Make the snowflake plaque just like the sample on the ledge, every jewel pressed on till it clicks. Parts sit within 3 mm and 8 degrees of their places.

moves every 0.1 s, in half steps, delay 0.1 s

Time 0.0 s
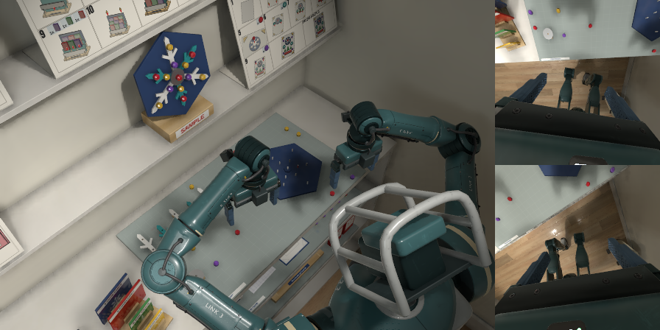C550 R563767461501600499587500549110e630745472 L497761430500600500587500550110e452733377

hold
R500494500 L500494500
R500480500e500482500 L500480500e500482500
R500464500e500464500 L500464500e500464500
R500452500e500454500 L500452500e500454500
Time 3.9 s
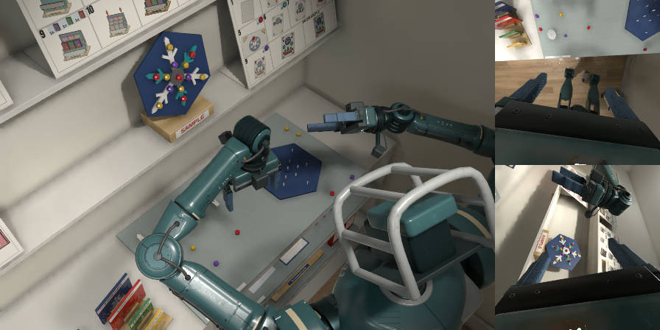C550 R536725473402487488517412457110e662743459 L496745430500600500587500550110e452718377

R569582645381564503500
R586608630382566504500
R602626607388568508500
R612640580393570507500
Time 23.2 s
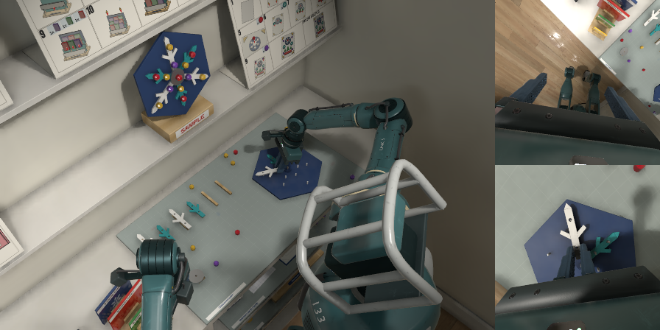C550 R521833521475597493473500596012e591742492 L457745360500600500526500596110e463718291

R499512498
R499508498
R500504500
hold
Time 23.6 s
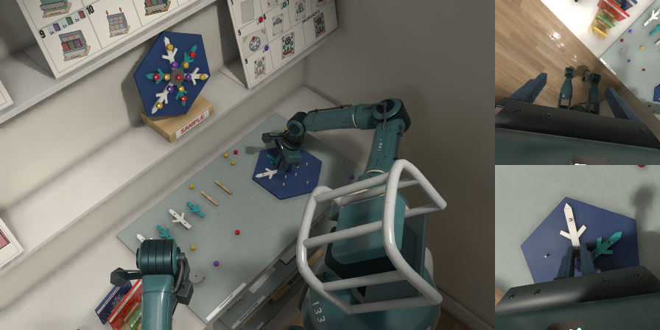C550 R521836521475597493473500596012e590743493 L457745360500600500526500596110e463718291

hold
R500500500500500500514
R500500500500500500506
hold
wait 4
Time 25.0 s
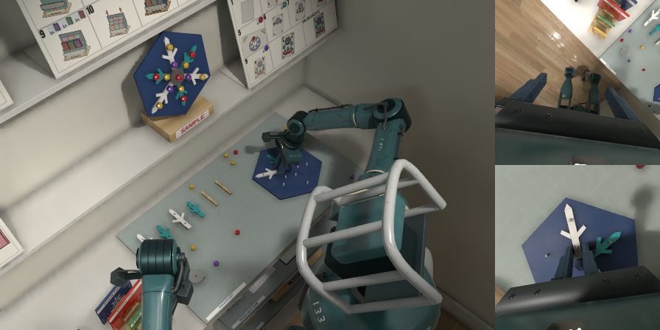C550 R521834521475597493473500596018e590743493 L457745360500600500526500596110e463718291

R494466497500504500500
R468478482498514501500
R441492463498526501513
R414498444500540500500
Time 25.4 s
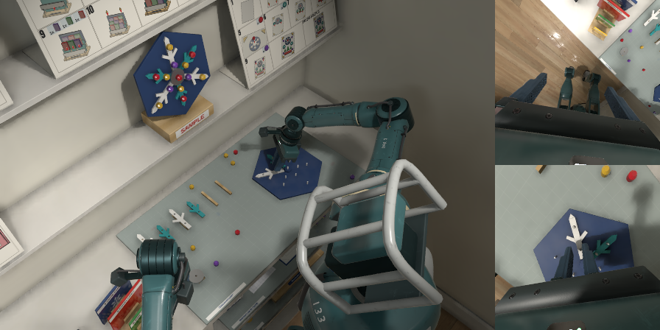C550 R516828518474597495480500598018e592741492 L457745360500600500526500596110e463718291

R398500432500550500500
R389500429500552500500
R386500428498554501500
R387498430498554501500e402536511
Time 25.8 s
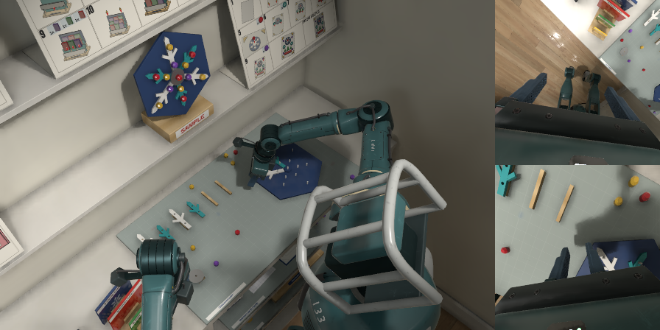C550 R494828504475597504515500599031e581747495 L457745360500600500526500596110e463718291

R389498429500554500500e388534503
R389498429500554500500e380532494
R393502428498552501500
R410508442498544501500
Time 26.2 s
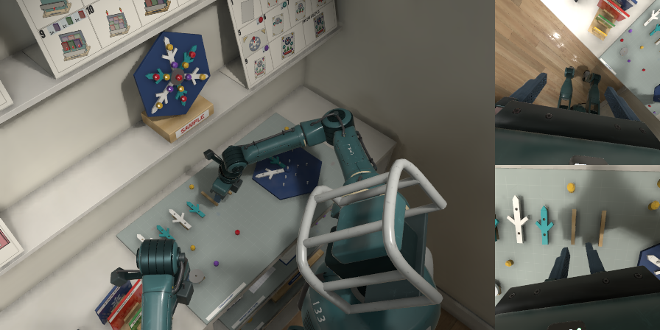C550 R473828490477597513548500588031e557755496 L457745360500600500526500596110e463718291

R430514455500534500500
R458518471500522500500
R480516486
R495512496
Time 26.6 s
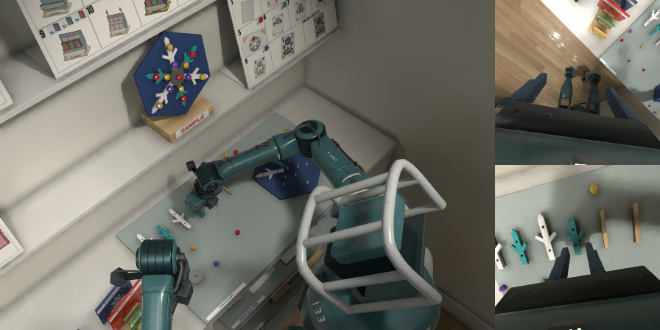C550 R457831480482597518569500572031e538760490 L457745360500600500526500596110e463718291

hold
R501502502
hold
R500500500500502500500
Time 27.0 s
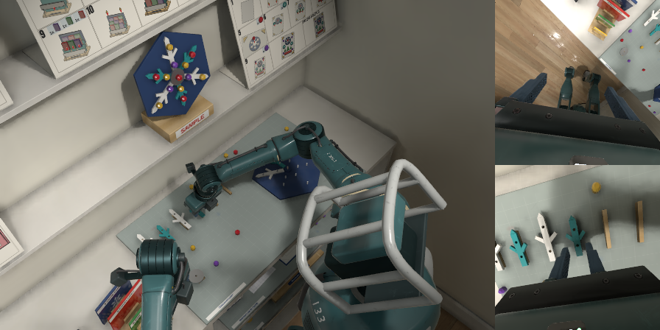C550 R457832480481597518569500572031e538761490 L457745360500600500526500596110e463718291

R500500500
hold
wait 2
R498506501
R499510503500500500493
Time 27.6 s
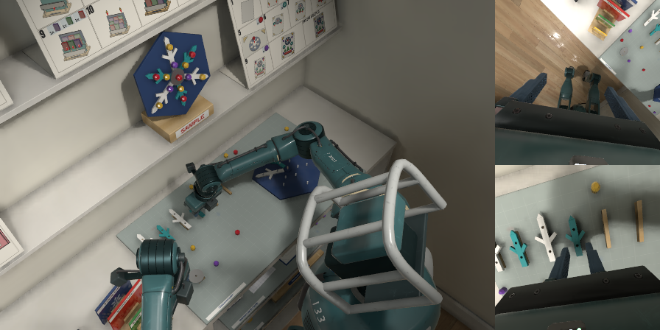C550 R457832480482597518570500572031e538761490 L457745360500600500526500596110e463718291

R500516500
R500516500
R500514500
R500508500
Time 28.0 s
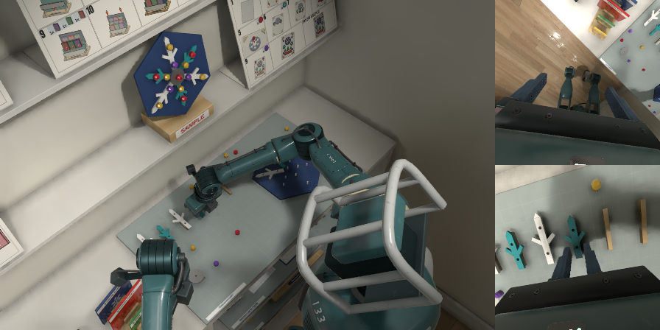C550 R457835480482597518570500572024e537762490 L457745360500600500526500596110e463718291

hold
hold
R500500500500500500476
hold
hold
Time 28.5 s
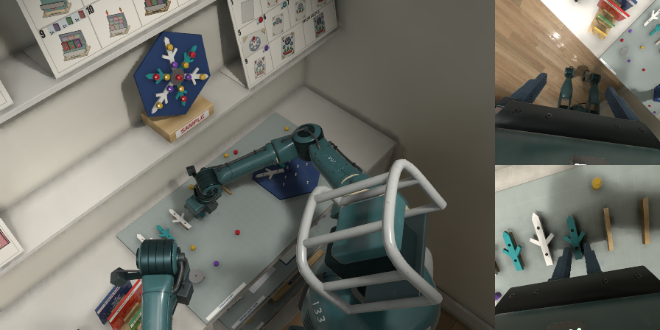C550 R457836480482597518570500572022e537763489 L457745360500600500526500596110e463718291

hold
hold
hold
R500484500
R502470499
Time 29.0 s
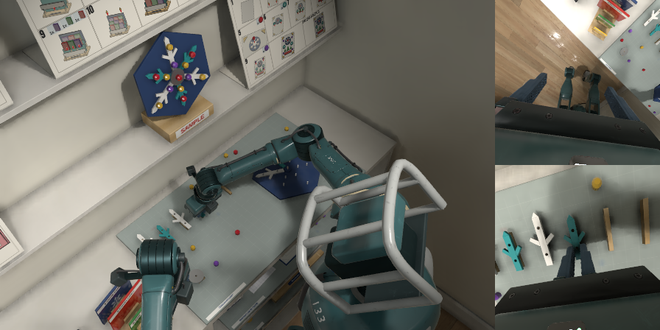C550 R457836480482597518570500572012e537763489 L457745360500600500526500596110e463718291

R510462506500508500500
R525464515500518500500
R553474531500540500500
R581490547500562500500
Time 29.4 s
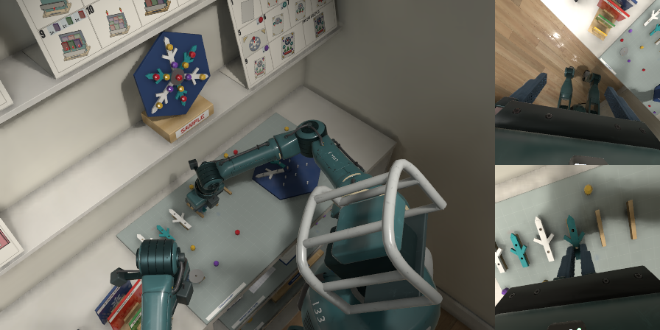C550 R459829481483597519574500567012e540760491 L457745360500600500526500596110e463718291

R598500556500576500500
R604502559500580500500e570480517
R606502558500580500500e568476513
R607500560497580499500
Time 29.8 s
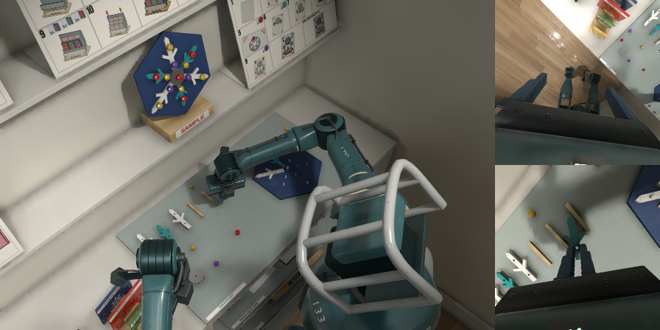C550 R479828493494596526598500522012e554757495 L457745360500600500526500596110e463718291

R607500560497582499500
R608500562500582500500
R605502561500580500500
R604502559500580500500
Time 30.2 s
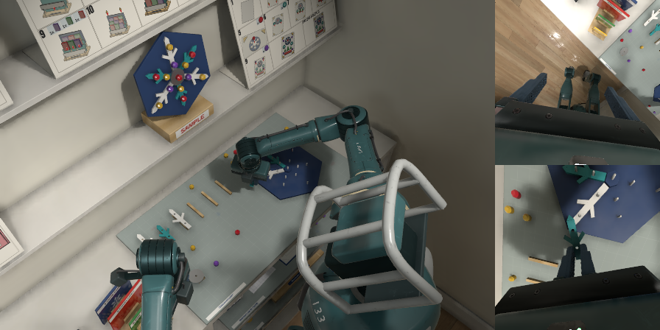C550 R502827506510597524592500462012e569752496 L457745360500600500526500596110e463718291

R603500558499580498500
R600500555499576498500
R585500550500566500500
R570502540500552500500
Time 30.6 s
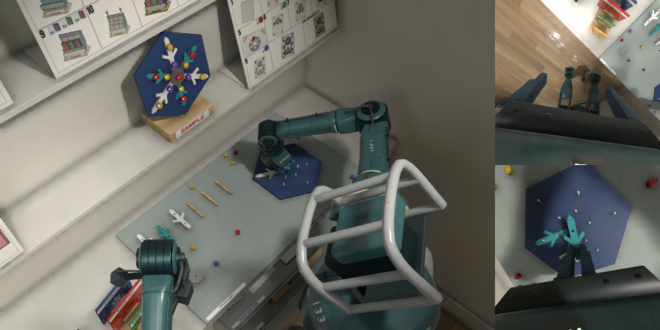C550 R524827518522597514556500417012e580747495 L457745360500600500526500596110e463718291

R549506529500536500500
R531508517500522500500
R514508508500510500500
R504508502500504500500
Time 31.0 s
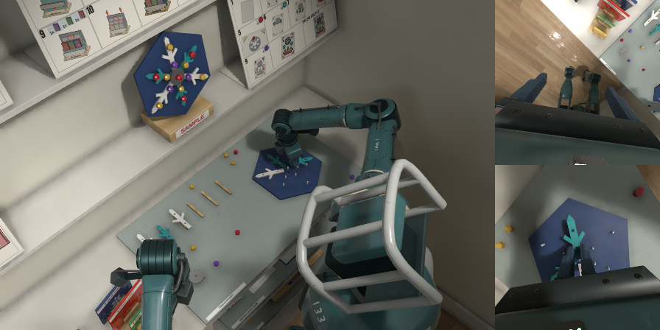C550 R535829525525597507529500404012e585745494 L457745360500600500526500596110e463718291

R500506500
R500504500
hold
hold
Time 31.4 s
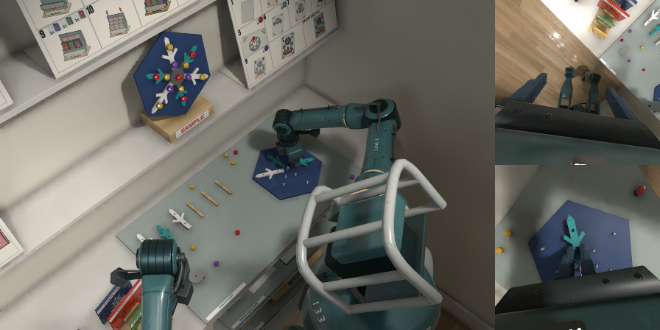C550 R536830525525597507527500404012e585745494 L457745360500600500526500596110e463718291

hold
R500502500
R501506502500502500500
R501510502
R501512502
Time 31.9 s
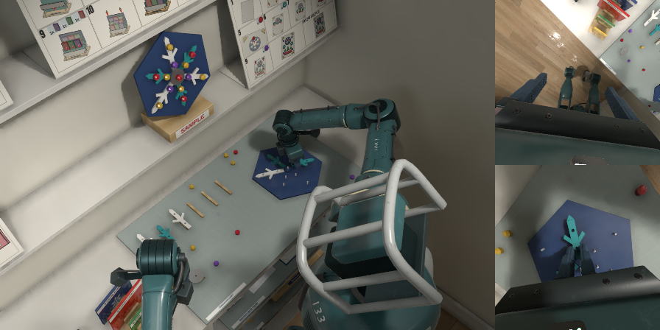C550 R536831526525597507526500404012e585745494 L457745360500600500526500596110e463718291

R500512500
R500510500
R500510500
R500510500
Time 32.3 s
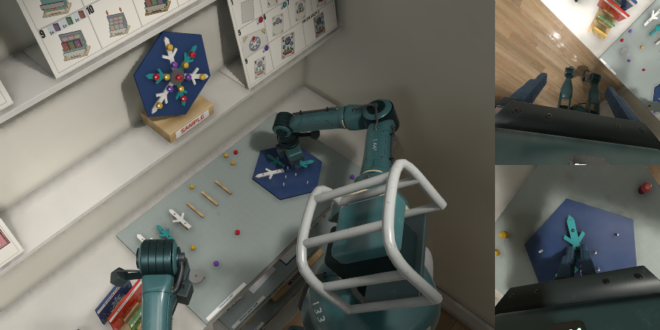C550 R536833526525597507526500404012e584746495 L457745360500600500526500596110e463718291

R500510500
R500510500
R500508500
hold
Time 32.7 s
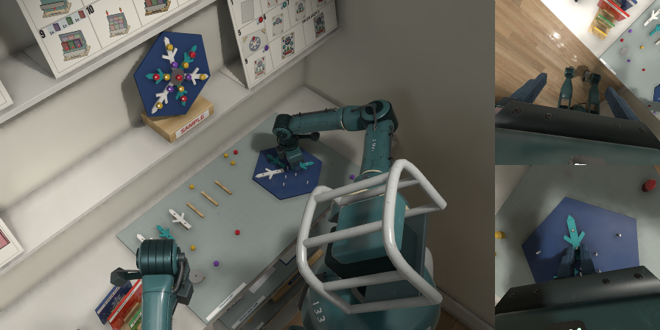C550 R536835526525597507526500404012e583746495 L457745360500600500526500596110e463718291

hold
R500502500500500500515
R500502500500500500506
hold
hold
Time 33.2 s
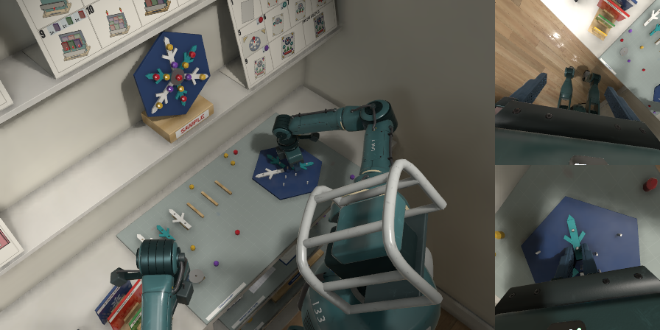C550 R536836526525596507526500404018e583746495 L457745360500600500526500596110e463718291

R500500500
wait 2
R500486500
R500472500
R499464498
R492468495500496500500
